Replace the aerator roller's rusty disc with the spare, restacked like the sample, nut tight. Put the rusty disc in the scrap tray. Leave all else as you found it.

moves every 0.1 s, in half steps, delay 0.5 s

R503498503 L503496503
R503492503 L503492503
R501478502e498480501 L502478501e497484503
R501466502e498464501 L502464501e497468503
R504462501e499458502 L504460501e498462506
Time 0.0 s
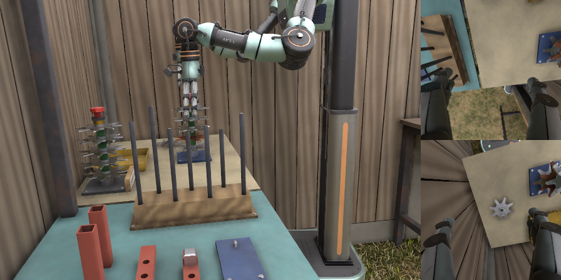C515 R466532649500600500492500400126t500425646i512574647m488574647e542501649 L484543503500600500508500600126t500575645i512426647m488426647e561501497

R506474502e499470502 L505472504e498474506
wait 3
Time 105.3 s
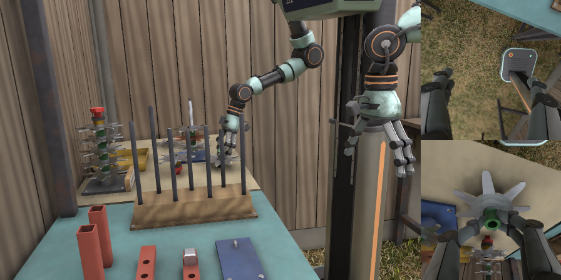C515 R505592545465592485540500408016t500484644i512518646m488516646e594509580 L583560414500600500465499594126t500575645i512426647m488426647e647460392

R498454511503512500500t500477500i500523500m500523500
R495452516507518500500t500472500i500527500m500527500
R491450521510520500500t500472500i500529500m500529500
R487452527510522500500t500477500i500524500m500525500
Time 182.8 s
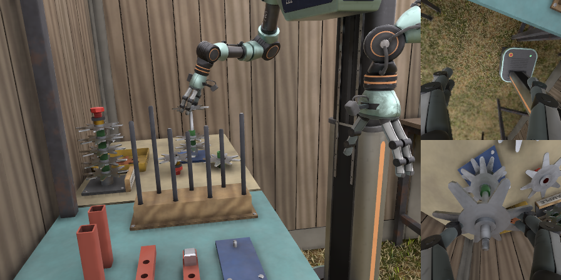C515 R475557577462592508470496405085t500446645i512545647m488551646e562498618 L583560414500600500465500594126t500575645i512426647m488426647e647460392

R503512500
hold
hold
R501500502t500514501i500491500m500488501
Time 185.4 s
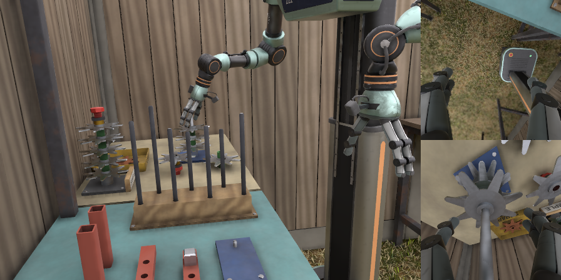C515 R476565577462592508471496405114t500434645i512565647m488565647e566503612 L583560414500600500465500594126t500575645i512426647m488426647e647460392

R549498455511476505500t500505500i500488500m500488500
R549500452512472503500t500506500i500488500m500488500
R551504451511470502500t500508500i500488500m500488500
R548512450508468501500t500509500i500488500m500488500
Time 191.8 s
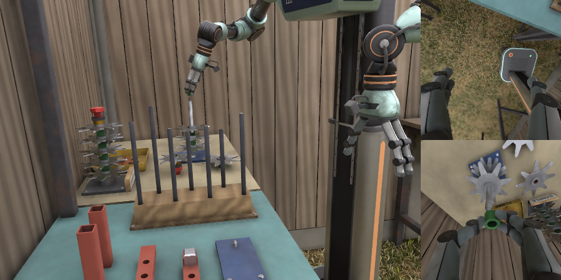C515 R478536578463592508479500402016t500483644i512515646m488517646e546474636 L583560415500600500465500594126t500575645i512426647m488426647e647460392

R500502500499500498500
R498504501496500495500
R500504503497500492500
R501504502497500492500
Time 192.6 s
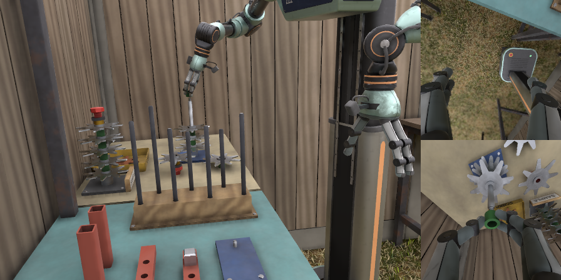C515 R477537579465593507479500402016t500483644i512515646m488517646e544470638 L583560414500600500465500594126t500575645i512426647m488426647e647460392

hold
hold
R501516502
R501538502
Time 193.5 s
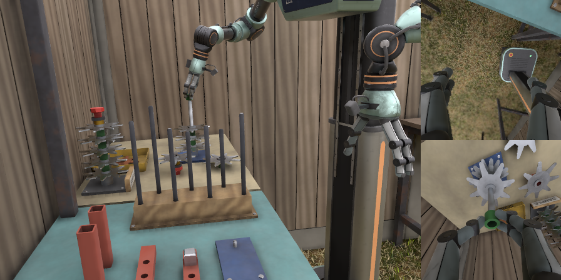C515 R477542579467594506479499402016t500483644i512515646m488517646e548476635 L583560414500600500465500594126t500575645i512426647m488426647e647460392

R501544502
R501532502t500515494i500488495m500487495
R500522500
R501512502
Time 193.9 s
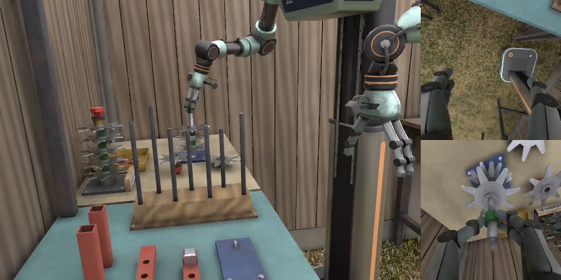C515 R477556579467594506479499402016t500483644i512515646m488517646e558493624 L583560414500600500465500594126t500575645i512426647m488426647e647460392

hold
Ri500487495
Rt500518492i500486494m500485494
Rt500514495i500489496m500488496
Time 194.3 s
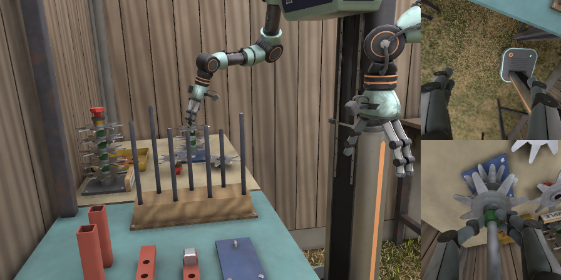C515 R477566579467594506479499402016t500483645i512515646m488517646e563500616 L583560414500600500465500594126t500575645i512426647m488426647e647460392

Rt500505499i500496499m500496499
Rt500499500i500501500m500501500
Rt500498500i500502500m500502500
R500498503t500497500i500504500m500503500
R501484502t500496500i500505500m500504500
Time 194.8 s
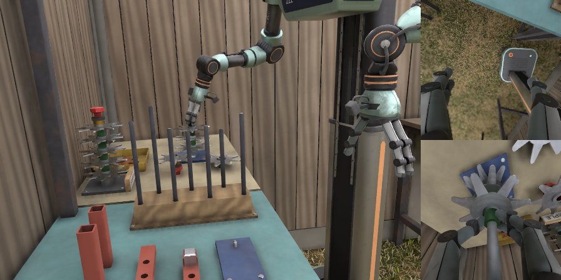C515 R477568579467594506479499402016t500483645i512515646m488517646e564501615 L583560414500600500465500594126t500575645i512426647m488426647e647460392

R502470499500502500500t500487500i500515500m500513500
R507474492500512497500t500480500i500522500m500520500
R515486484498522494500t500474500i500527500m500526500
R528494467499534491500t500472500i500528500m500528500
R537500456497542490500t500474500i500526500m500527500
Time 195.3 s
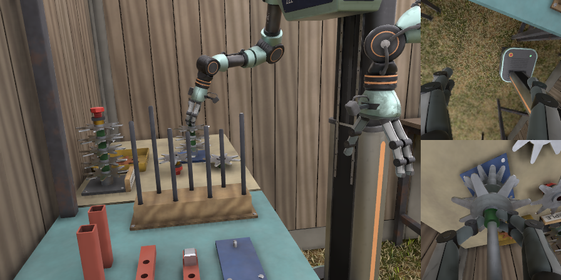C515 R477568579467594506479499402021t500480645i512517646m488520646e564501616 L583560414500600500465500594126t500575645i512426647m488426647e647460392

R543506447495546489500i500519500
R543514447495546489500t500489500m500511499
R541522448493546488500i500505500
R541528451492546489500
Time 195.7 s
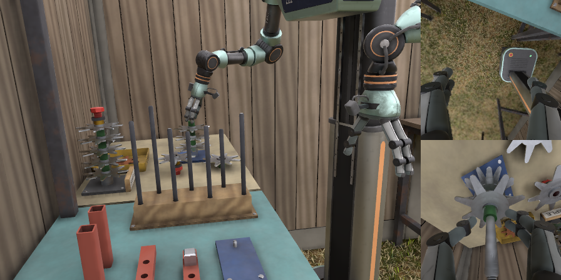C515 R478563578470595508471499404057t500462645i512537646m488537647e563501615 L583560415500600500465500594126t500575645i512426647m488426647e647460392

R539534452492544489500
R537538456492544489500
R533542456490544490500
R529548459490544490500
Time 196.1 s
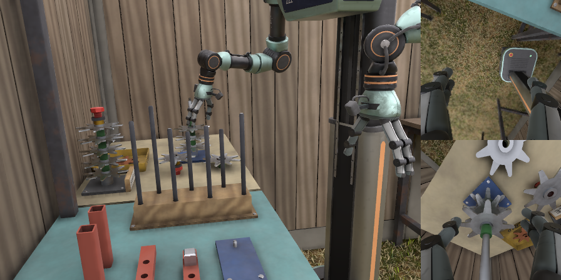C515 R486564569479597513446500416106t500438646i512561647m488562647e568511596 L583560414500600500465500594126t500575645i512426647m488426647e647460392

R525552462490546490500
R521552467491544491500
R514548475492538493500
R510542480492534493500
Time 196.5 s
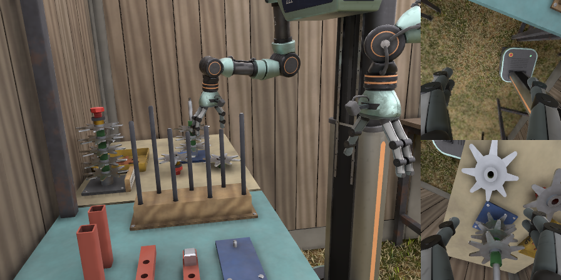C515 R495572556494599512418502442113t500434646i512565647m488564646e572515580 L583560414500600500465500594126t500575645i512426647m488426647e647460392

R506528488494526495500
R502516493496516498500
R500508497499508498500
hold
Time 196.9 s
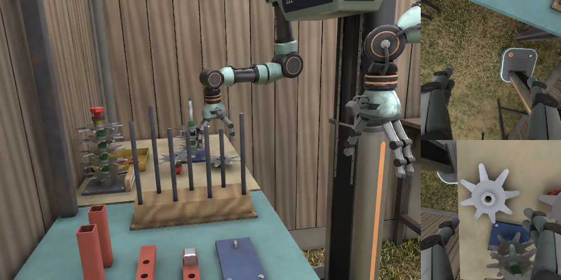C515 R501583548504600506404505472113t500434646i512565647m488564646e572516573 L583560414500600500465499594126t500575645i512426647m488426647e647460392

hold
hold
hold
hold
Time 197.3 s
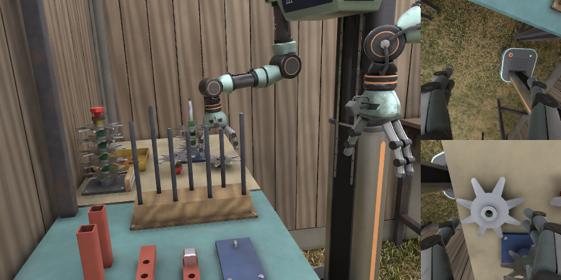C515 R502590544508600501401508491113t500434646i512565647m488564646e571517571 L583560414500600500465500594126t500575645i512426647m488426647e647460392

hold
R501500504
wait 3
R501514502
R501530502
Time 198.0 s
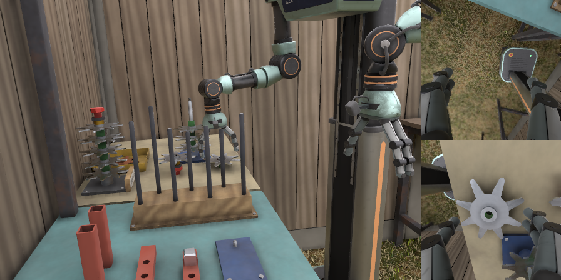C515 R502590544509600501401509492113t500434646i512565647m488564646e570517571 L583560414500600500465500594126t500575645i512426647m488426647e647460392

R500540500
R500540500
R501534502
R501524502
R501512502
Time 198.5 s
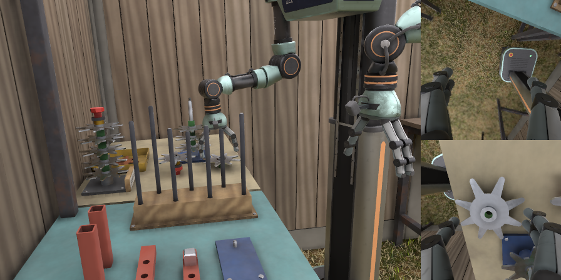C515 R502591544509600501401509492113t500434646i512565647m488564646e570517571 L583560414500600500465500594126t500575645i512426647m488426647e647460392

hold
hold
Rt500506500i500496500m500495500
R498498501t500513500i500488500m500487500
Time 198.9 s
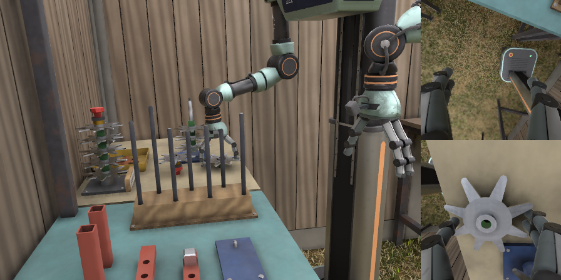C515 R502599544509600501401509492113t500434646i512565647m488564646e568517570 L583560414500600500465500594126t500575645i512426647m488426647e647460392

Ri500488500
Ri500488500m500487500
R501500502t500504500i500488500m500487500
Rt500493500i500488500m500487500
Rt500491500i500488500m500489500
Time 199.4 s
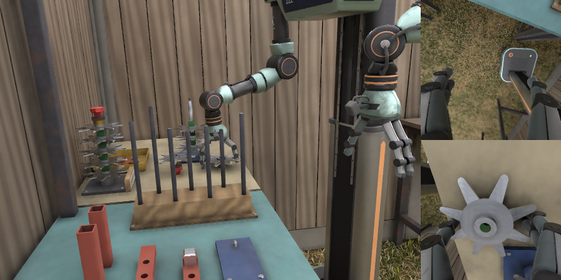C515 R503601544509600501401509492112t500435646i512564647m488564646e568517570 L583560414500600500465500594126t500575645i512426647m488426647e647460392

Rt500502500i500499500m500499500
Rt500512501i500497500m500496500
Rt500519501i500494500m500493500
Rt500514501i500490500m500490500
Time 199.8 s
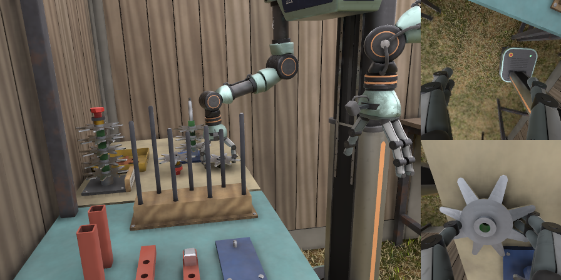C515 R502601544509600501401509492085t500447646i512550647m488548646e567517570 L583560414500600500465500594126t500575645i512426647m488426647e647460392

Rt500518499i500482498m500483498
hold
Rt500518499i500484498
Ri500487499m500487499
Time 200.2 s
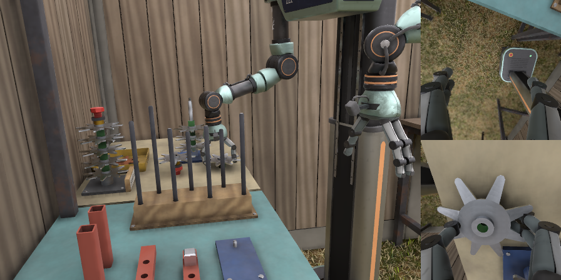C515 R502601544509600501401509492082t500443646i512543647m488542646e567517570 L583560414500600500465500594126t500575645i512426647m488426647e647460392

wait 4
R501496502
R501490502
R501480502498502501500
R502462503
R502444506498500504500
R499422508495498506500
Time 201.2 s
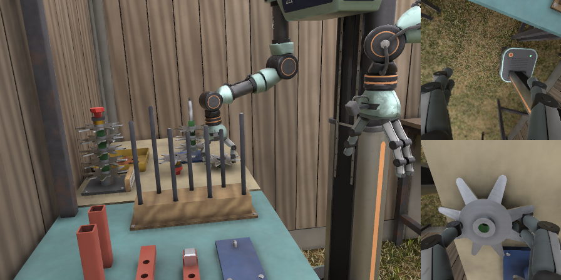C515 R502601544509600501401509492075t500446646i512539646m488538646e567517570 L583560414500600500465500594126t500575645i512426647m488426647e647460392

R499404513491500509500
R496392515490500510500
R491386521491500509500
R485390523493500508500
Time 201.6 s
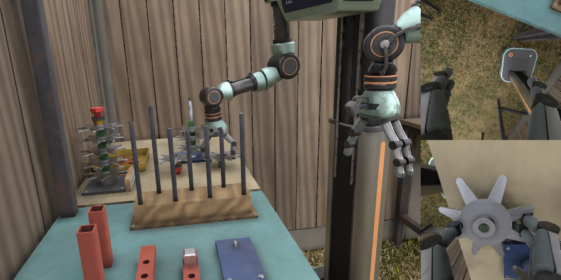C515 R502596544508600500401508493075t500446646i512539646m488538646e569517571 L583560414500600500465500594126t500575645i512426647m488426647e647460392

R478390528495500506500
R471392536
R465398543
R456408552504500495500
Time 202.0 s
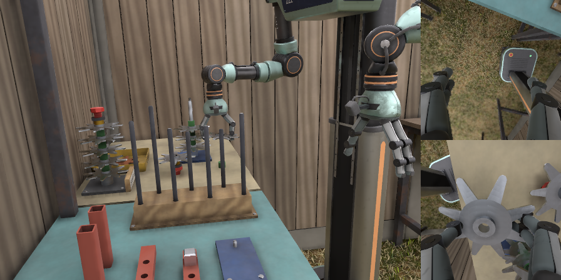C515 R501575546501600494400501492075t500446646i512539646m488538646e574515579 L583560414500600500465500594126t500575645i512426647m488426647e647460392

R446420562506500491500
R439446572509500489500
R435466577511500487500
R442490570507500490500
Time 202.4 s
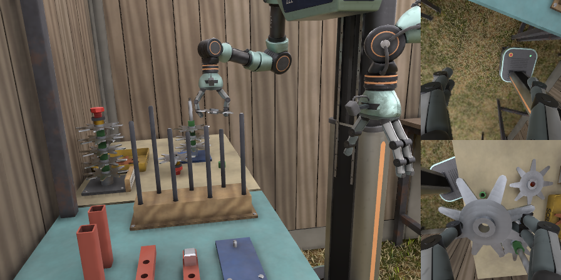C515 R496553553497600491400497492075t500446646i512539646m488538646e567512595 L583560414500600501465499594126t500575645i512426647m488426647e647460392

R452504560505500494500
R467512544505500496500
R480510530
R491506514
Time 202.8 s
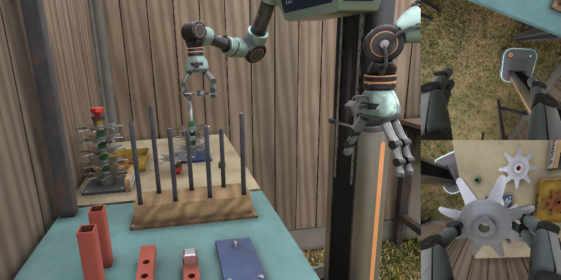C515 R485539567504600497400503492075t500446646i512539646m488538646e545498616 L583560415500600500465500594126t500575645i512426647m488426647e647460392

hold
hold
hold
hold
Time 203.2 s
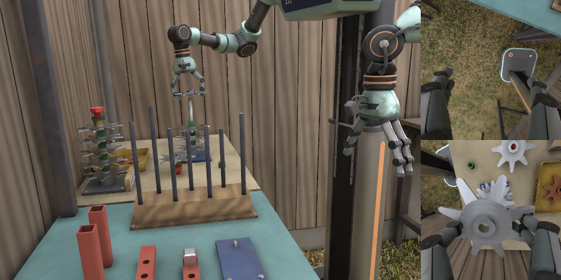C515 R475540578509600500401509492075t500446646i512539646m488538646e537492620 L583560415500600500465500594126t500575645i512426647m488426647e647460392

hold
R504494499
hold
R504496499
